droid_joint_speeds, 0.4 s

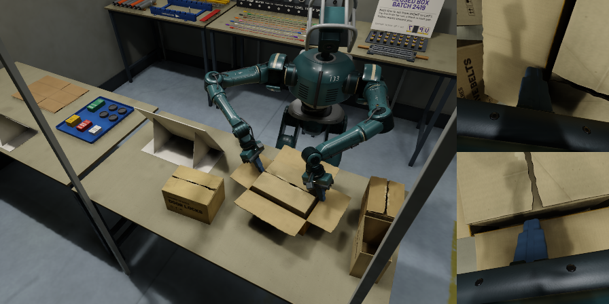R joints 96 56 -110 104 -74 47 -33, 482 -170 122, 16 49 -86, 95 -30 0, 0. L joints 98 9 -113 67 -91 86 38, 567 110 126, 12 36 -93, -30 -88 -37, 0. Torso joints 332. Base. Camera 1441 54 1170, -67 -27 -69, -33 94 -4

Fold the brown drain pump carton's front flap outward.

[-0.01, -0.07, 0.02, -0.01, 0.00, -0.01, 0.06, 1.00, 0.01, -0.02, 0.02, 0.02, 0.02, 0.02, 0.05, 1.00, 0.000, 0.000, 0.000, 0.000]
